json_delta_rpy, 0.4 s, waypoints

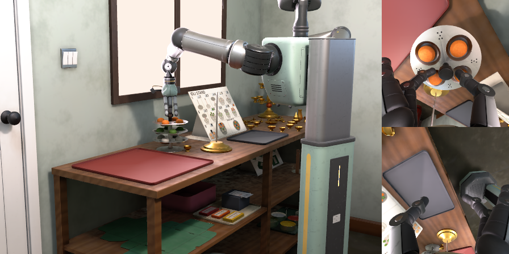R 489 -385 201, -1 0 -100, -100 0 1, 69, tips 0 -44 145, 23 102 129, 0 43 146, -23 100 131. L 652 259 186, 0 -1 -100, 88 -48 0, 39, tips 0 29 145, 23 -101 130, 0 -27 147, -23 -99 132. Base. Camera -1326 1564 532, 80 -58 -17, -59 -81 0

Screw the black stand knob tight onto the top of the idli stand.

{"right": {"position": {"x": 0.0, "y": -0.1, "z": 0.1}, "thumb": {"thumb_x": 0.0, "thumb_y": 0.4, "thumb_z": 0.0}, "index": {"index_x": 0.0, "index_y": -0.1, "index_z": 0.3}, "middle": {"middle_x": 0.0, "middle_y": 0.1, "middle_z": 0.6}, "ring": {"ring_x": 0.0, "ring_y": 3.0, "ring_z": -3.0}}, "left": {"position": {"x": -0.8, "y": -1.3, "z": 0.7}, "rotation": {"roll": 0.1, "pitch": 0.6, "yaw": 50.0}, "grip": 0.30, "thumb": {"thumb_x": 0.0, "thumb_y": -0.4, "thumb_z": -0.1}, "index": {"index_x": 0.0, "index_y": -1.2, "index_z": -1.3}, "middle": {"middle_x": 0.0, "middle_y": 1.0, "middle_z": 0.3}, "ring": {"ring_x": 0.0, "ring_y": -2.3, "ring_z": -2.5}}, "base": {"forward": 0.2, "left": -0.5, "turn_left": 0.0}}
